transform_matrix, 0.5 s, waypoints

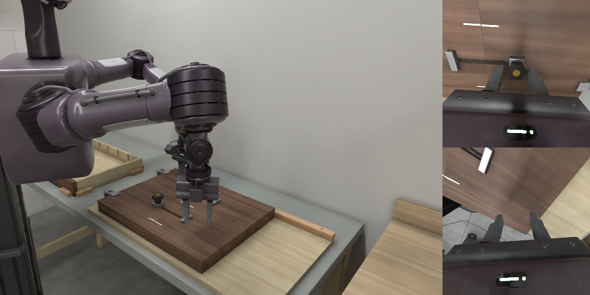R 387 -149 108, 0 0 -100, 91 -41 0, 48. L 438 141 80, 0 0 -100, -48 88 0, 44. Base. Camera 147 -933 630, 34 87 -35, 94 -35 3
right matrix: 0.410 0.912 0.002 0.387 0.912 -0.410 -0.003 -0.149 -0.002 0.003 -1.000 0.108; gripper: 0.048
left matrix: -0.879 -0.476 0.000 0.438 -0.476 0.879 0.001 0.141 -0.001 0.001 -1.000 0.080; gripper: 0.044
base: 0.000 0.000 0.000

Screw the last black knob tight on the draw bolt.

right matrix: 0.412 0.911 0.003 0.387 0.911 -0.412 -0.007 -0.149 -0.006 0.005 -1.000 0.108
left matrix: 0.081 -0.997 0.002 0.437 -0.997 -0.081 0.002 0.142 -0.001 -0.002 -1.000 0.080
